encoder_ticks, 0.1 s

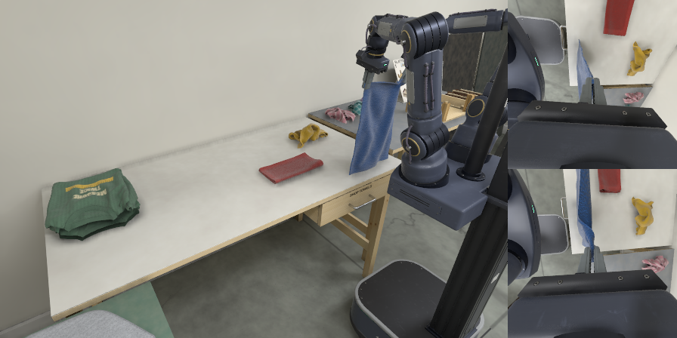R joints 25 -2 45 107 -2 65 -73, 375 -113 1215, 19 34 -92, 98 1 20, 5. L joints -6 1 25 101 -20 76 123, 375 128 1232, 20 -9 -98, 98 0 20, 3. Torso joints 593. Base. Camera -446 1163 1589, 74 -45 -50, -54 -84 -3
2330,2025,2559,3261,2022,2783,1215,5,1981,2063,2328,3202,1823,2909,3444,3,593,0,0,2048

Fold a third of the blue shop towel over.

2326,2077,2562,3249,1988,2778,1241,0,1988,2094,2321,3197,1816,2894,3440,0,593,0,0,2048
